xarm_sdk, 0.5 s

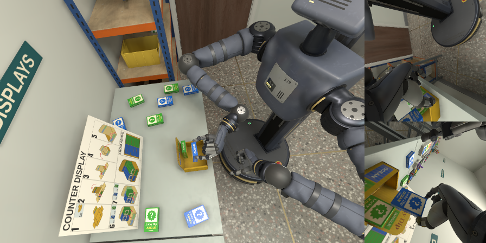R 513 77 168, 94 -27 -20, 28 96 1, 34, tips 15 13 124, 15 80 125, 6 45 63, -10 42 56, -22 41 51. L 384 178 70, 64 -29 -71, 69 63 36, 43, tips 15 -7 124, 15 -86 126, 6 -43 74, -10 -40 66, -22 -39 59. Base. Camera 595 310 829, -10 -49 -87, -92 37 -11
right.set_servo_cartesian([513.0, 77.2, 168.0, 178.6, 78.3, 162.4])
right.set_gripper_position(305)
right.move_thumb(15.3, 12.7, 124.3)
right.move_index(15.3, 79.7, 125.5)
right.move_middle(6.2, 44.7, 62.6)
right.move_ring(-10.3, 41.9, 56.2)
right.move_little(-21.7, 41.1, 50.8)
left.set_servo_cartesian([383.9, 178.4, 69.6, 153.1, 37.2, 115.6])
left.set_gripper_position(378)
left.move_thumb(14.9, -7.1, 124.4)
left.move_index(14.9, -86.1, 125.5)
left.move_middle(6.0, -43.4, 74.1)
left.move_ring(-9.8, -40.3, 65.9)
left.move_little(-21.6, -39.4, 59.4)
base.move(0.0, 0.0, 0.0)

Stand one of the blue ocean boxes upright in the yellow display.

right.set_servo_cartesian([540.7, 83.7, 155.4, 175.7, 84.8, 160.0])
right.set_gripper_position(170)
right.move_thumb(15.9, 21.2, 123.6)
right.move_index(16.1, 71.5, 124.8)
right.move_middle(6.2, 44.2, 62.9)
right.move_ring(-9.9, 41.5, 56.9)
right.move_little(-21.3, 41.1, 50.7)
left.set_servo_cartesian([384.2, 177.9, 70.0, 153.0, 37.2, 115.5])
left.set_gripper_position(376)
left.move_thumb(14.9, -6.9, 124.3)
left.move_index(15.0, -87.0, 125.5)
left.move_middle(6.0, -43.2, 74.0)
left.move_ring(-9.8, -40.3, 66.0)
left.move_little(-21.5, -39.4, 59.4)
